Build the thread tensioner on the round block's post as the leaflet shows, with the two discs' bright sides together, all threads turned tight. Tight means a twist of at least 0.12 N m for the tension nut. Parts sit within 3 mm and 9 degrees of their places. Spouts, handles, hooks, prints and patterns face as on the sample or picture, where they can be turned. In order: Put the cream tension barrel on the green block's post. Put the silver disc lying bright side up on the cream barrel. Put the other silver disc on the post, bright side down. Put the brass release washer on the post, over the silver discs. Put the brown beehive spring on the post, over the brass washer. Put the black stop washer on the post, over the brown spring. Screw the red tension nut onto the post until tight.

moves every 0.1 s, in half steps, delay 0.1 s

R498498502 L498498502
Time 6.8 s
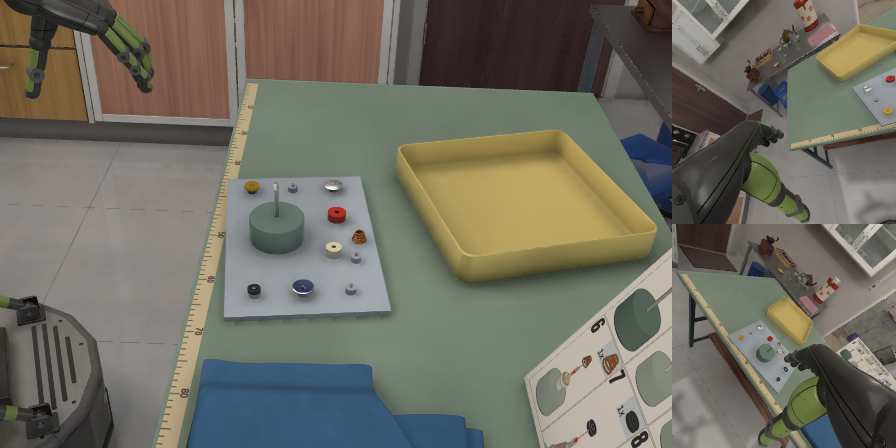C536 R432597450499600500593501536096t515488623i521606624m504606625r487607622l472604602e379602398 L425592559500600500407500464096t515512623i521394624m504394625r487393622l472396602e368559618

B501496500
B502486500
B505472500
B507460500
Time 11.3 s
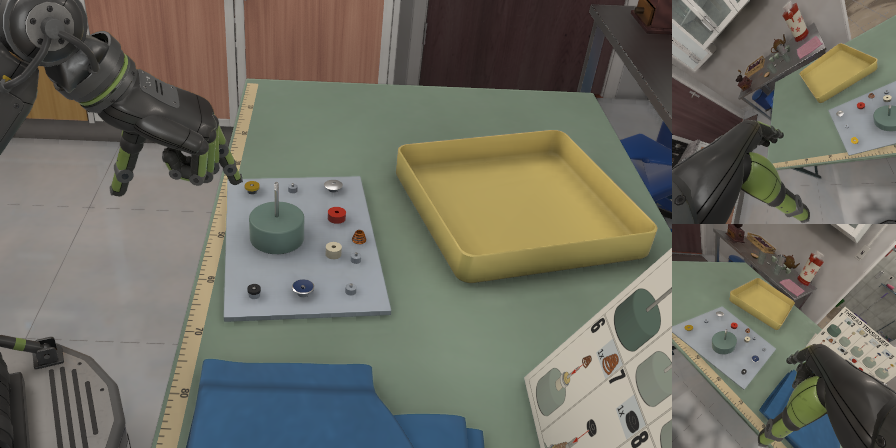C536 R464609418494599514597503524072t515488623i516605624m506543575r490540566l478539559e401612368 L444592527500600500407500465096t515512623i521394624m504394625r487393622l472396602e387559585

R528526517506504502500e516522510
R528528521504502502500e518520512
R530528525504500502500e522520514
R530528527504500502500e524520516
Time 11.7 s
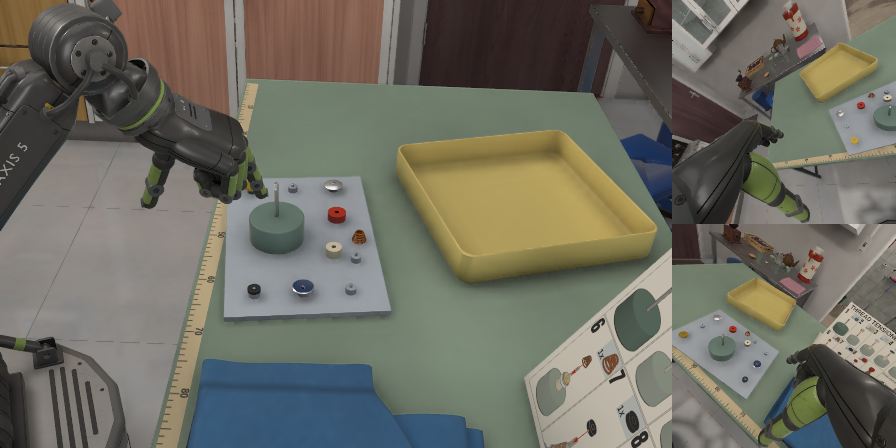C536 R470615422492598518597504522072t515488623i516605624m506543575r490540566l478539559e405615371 L444592527500600500407500465096t515512623i521394624m504394625r487393622l472396602e387559585

R529528531504500502500e526518518
R529524537e526516518
R529522539502498500500e528514519
R529520541500496500500e530508519
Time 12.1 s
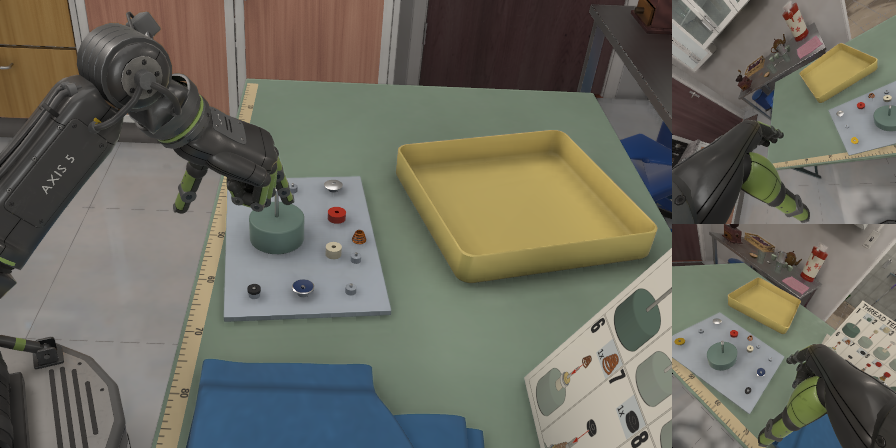C536 R477621429491597520597505523072t515488623i516605624m506543575r490540566l478539559e411618374 L444592527500600500407500465096t515512623i521394624m504394625r487393622l472396602e387559585

R527520544498496500500
R527516544496498498500e530502519
R525514544496496498500e528500519
R521512542496496496500e526494518
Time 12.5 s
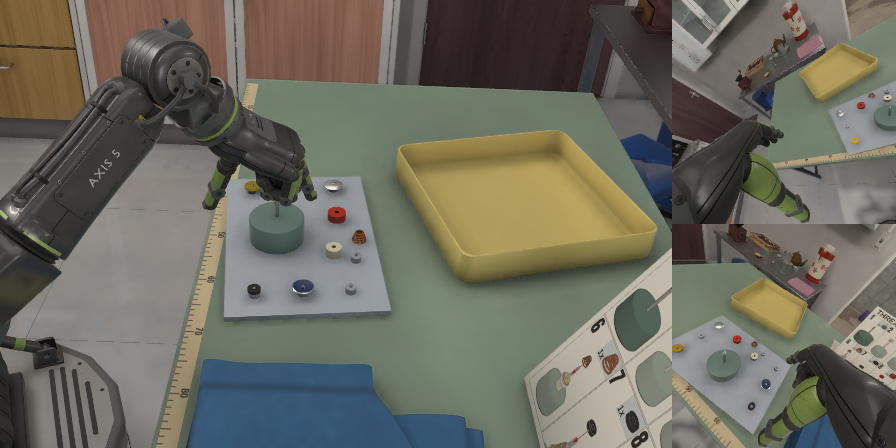C536 R483626438490598518597505526072t515488623i516605624m506543575r490540566l478539559e418618379 L444592527500600500407500465096t515512623i521394624m504394625r487393622l472396602e387559585

R521510540494496496500e524490516
R519508538494496496500e524486516
R519504534494496496500e522482514
R517504532492496494500e522486516
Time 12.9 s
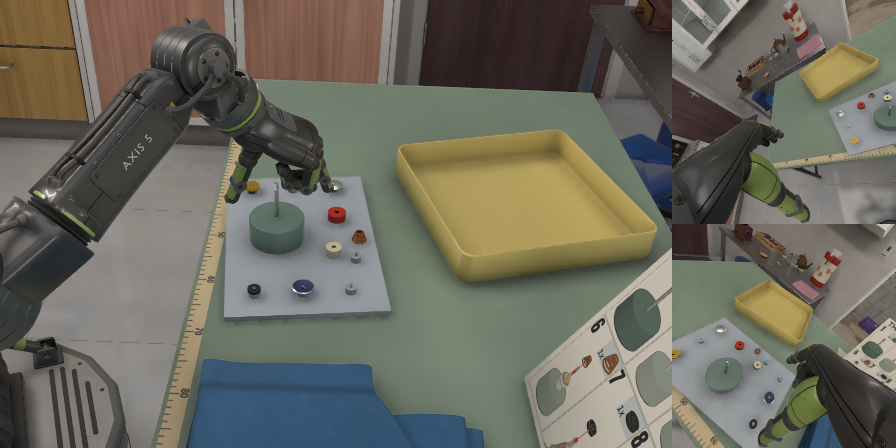C536 R488628446492599513596504528072t515488623i516605624m506543575r490540566l478539559e424615383 L444592527500600500407500465096t515512623i521394624m504394625r487393622l472396602e387559585

R515500530492496494500e520488516
R513500528492498494500e518484514
R512498522492498494500e514482510
R510498518494498494500e514484512
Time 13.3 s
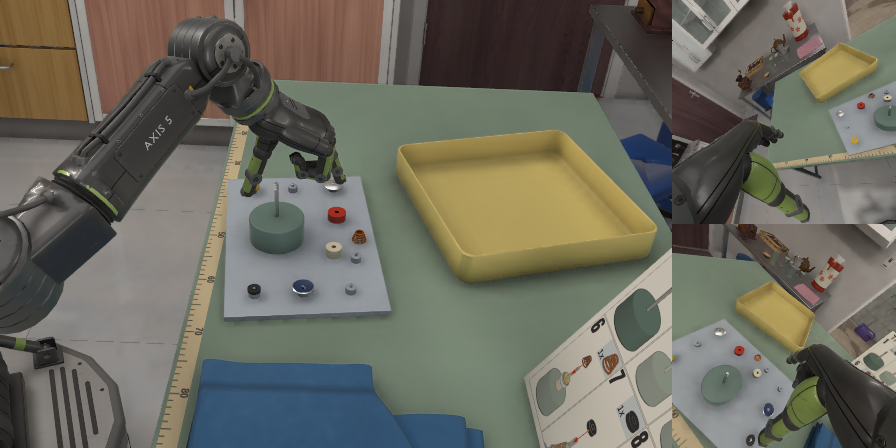C536 R492629451496600506595502530072t515488623i516605624m506543575r490540566l478539559e428612386 L444592527500600500406500465096t515512623i521394624m504394625r487393622l472396602e387559585

R510498516494498496500e512486510
R508498514494498496500e510488508
R506496512494498496500e508488506
R504496508496500496500e504490502
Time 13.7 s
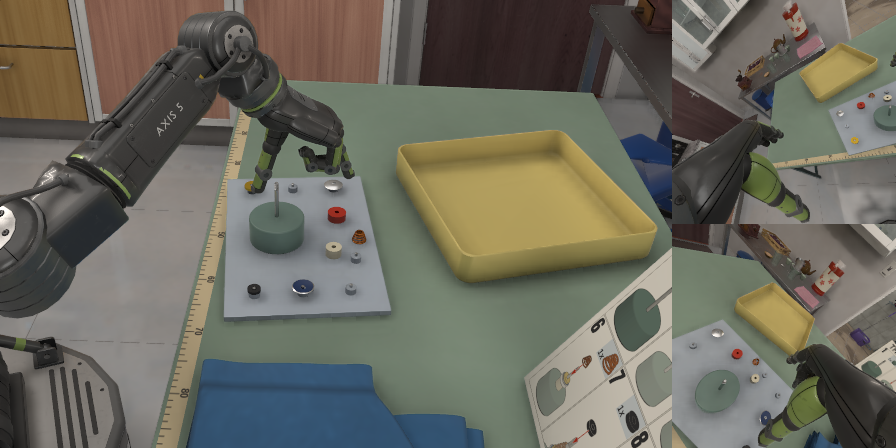C536 R495629454498600502595501532072t515488623i516605624m506543575r490540566l478539559e430609388 L444592527500600500407500465096t515512623i521394624m504394625r487393622l472396602e387559585

R502496506498500496500e504494504
R500498504498500498500e502498502
Re502496502
hold
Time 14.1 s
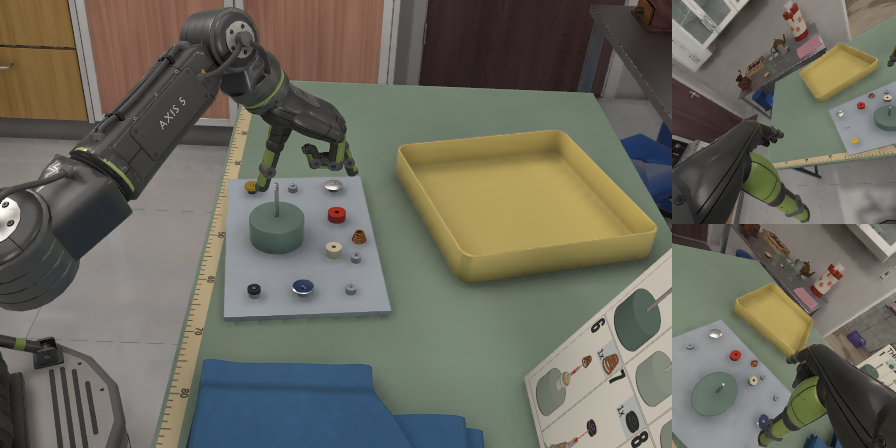C536 R495629454500600500595500531072t515488623i516605624m506543575r490540566l478539559e431608389 L444592527500600500407500465096t515512623i521394624m504394625r487393622l472396602e387559585

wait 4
R496494502
hold
R496496502
hold
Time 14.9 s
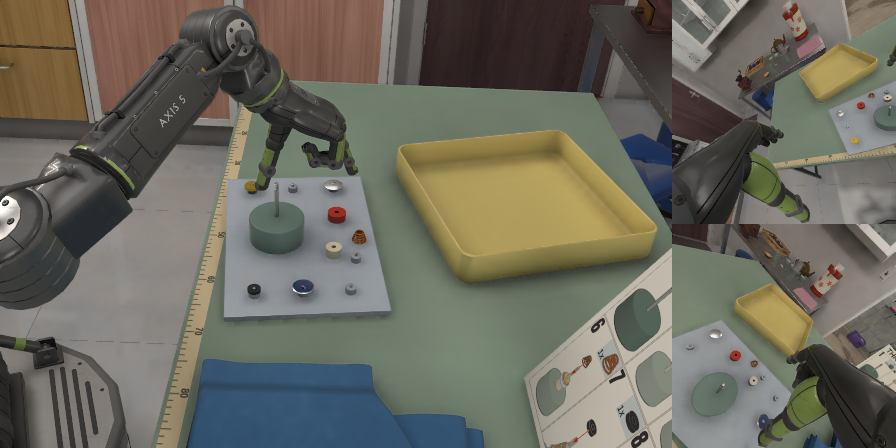C536 R495628455500600500595500531072t515488623i516605624m506543575r490540566l478539559e431608389 L444592527500600500407500465096t515512623i521394624m504394625r487393622l472396602e387559585

hold
R500508504t500509501i499491501 L498498502
R504520506500502500500t500512501i499489501
R508534510500504500500t500513501i500487501 L496498504
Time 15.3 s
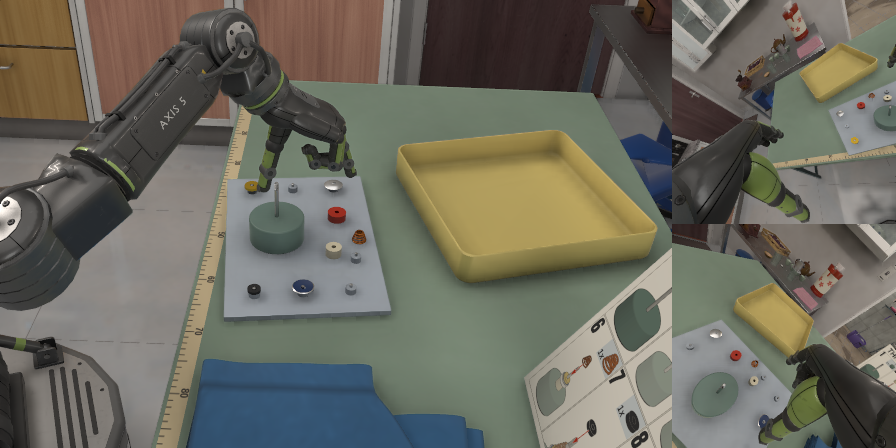C536 R496631455500600500595500531060t515495624i515597625m506543575r490540566l478539559e431609389 L444592527500600500407500465096t515512623i521394624m504394625r487393622l472396602e387559585

R512540512500506500500t500510497i500487491
R512546514500506500500t500511491i500487486 L496496506
R514544514500506498500t501513483i501488483 L496496506
R512546514500506498500t500510485i501490490 L494496506
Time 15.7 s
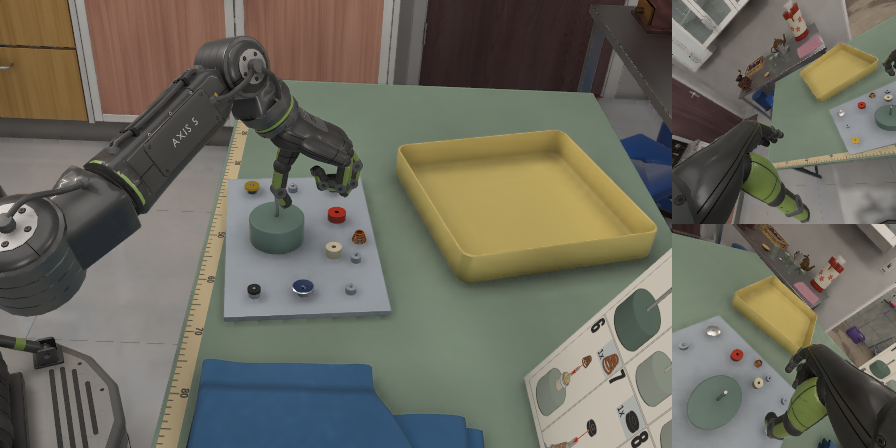C536 R499641458500600500596500526036t516510616i515580612m506543575r490540566l478539559e432612391 L444591528500600500407500465096t515512623i521394624m504394625r487393622l472396602e387559586

R512544514500506500500t501511490i501496496 L494496508
R512546512500506500500t500504496i501497499 L494496510
R514546512500506498500t500503499i500497500 L494496510
R512548512498506498500t500501500i501496499m500500499 L494496510
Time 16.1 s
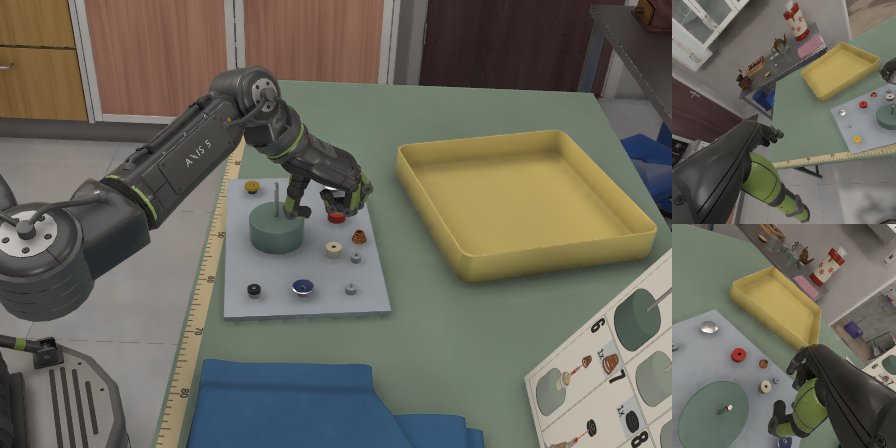C536 R502651460500600500598500522025t516519606i517574608m506543575r490540566l478539559e433617394 L443591530500600500407500465096t515512623i521394624m504394625r487393622l472396602e386559588

R510548512500506500500t500510498i501489496m500500497r500500498l501500498 L492494510
R506540508500504500500t500503500i500497499m500500499r500500499l501500500 L492494510
R502528504t501510497i501491497m500500498r500500498l500500498e500506502 L494494510
R498512502t500497501i499505502m500500502r500500501l500500501 L494496510
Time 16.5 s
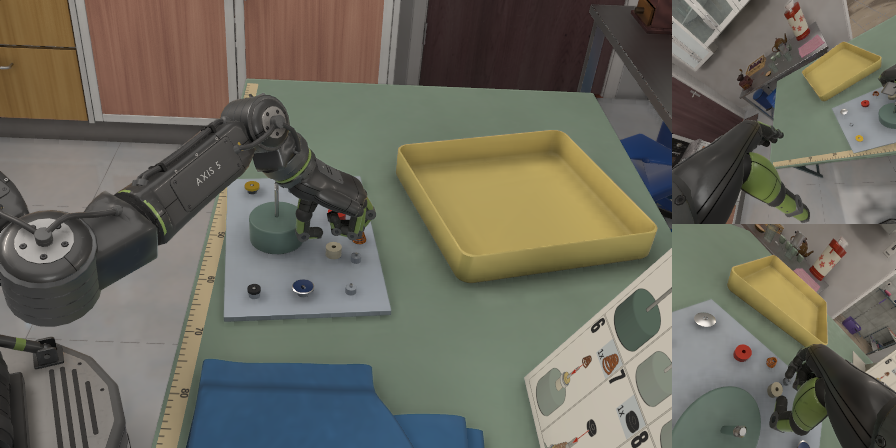C536 R504660462500600500598500519015t516525606i517567606m506543573r490540565l479539559e434620396 L442590532500600500407500465096t515512623i521394624m504394625r487393622l472396602e385559589

Ri499505502 L492494510
L492494510
L494494510
L494496510
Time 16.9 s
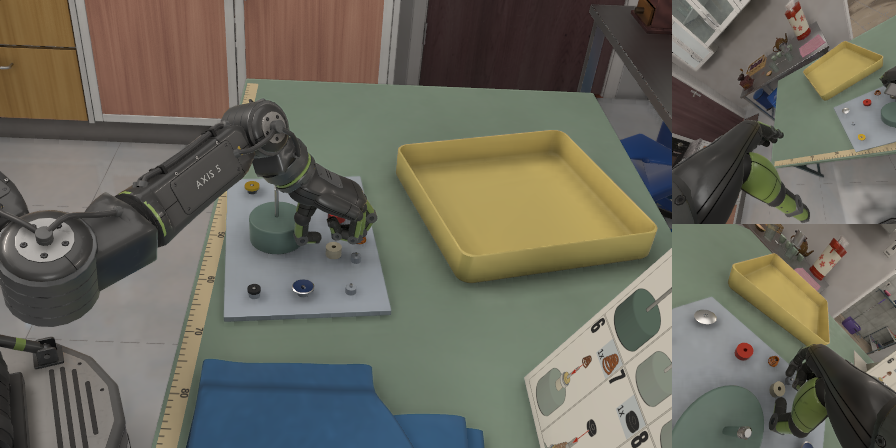C536 R504661462500600500598500519020t516522606i517572608m506543575r490540566l479539559e434620396 L441590534500600500406500465096t515512623i521394624m504394625r487393622l472396602e383560590

L494496510
L494496510
L496496508
L496496506
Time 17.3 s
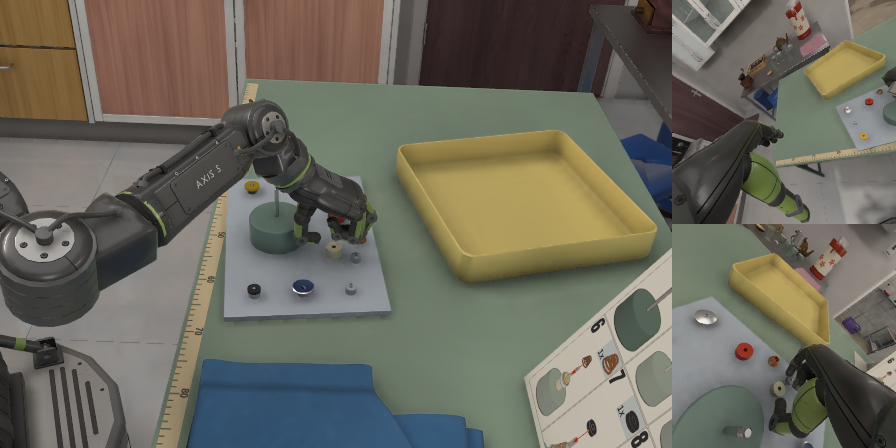C536 R504661462500600500598500519020t516522606i517572608m506543575r490540566l479539559e434620396 L441589535500600500407500465096t515512623i521394624m504394625r487393622l472396602e382560592

L496496506
L494496506
hold
L496498504
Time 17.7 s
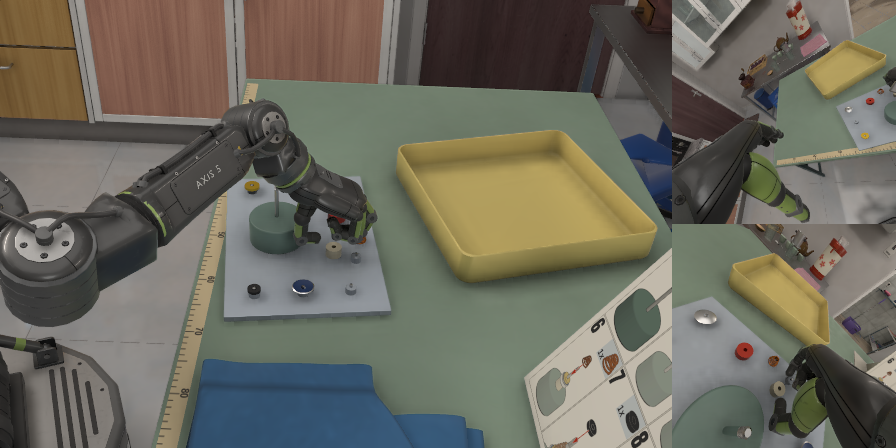C536 R504661462500600500598500519020t516522606i517572608m506543575r490540566l479539559e434620396 L440589536500600500407500465096t515512623i521394624m504394625r487393622l472396602e382560592

hold
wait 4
L494496502
hold
hold
